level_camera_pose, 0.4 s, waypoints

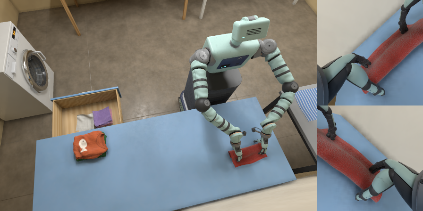R 542 1329 260, 12 99 1, 22 -2 -98, 71, tips 13 -2 105, 18 81 106, 4 82 105. L 698 1329 304, -11 99 -4, -22 2 98, 72, tips 12 3 105, 18 -82 106, 3 -82 105. Base. Camera 2147, 0 90 43, 100 0 0
R635832315512599501522498402071t500500500i500500500m500500500 L675832326489599496478502598072t500500500i500500500m500500500 B500500500

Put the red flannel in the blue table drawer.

R636832315512599502522499402062t500505500i500496500m500494500 L675832326488599497478501598063t500495500i500505500m500506500
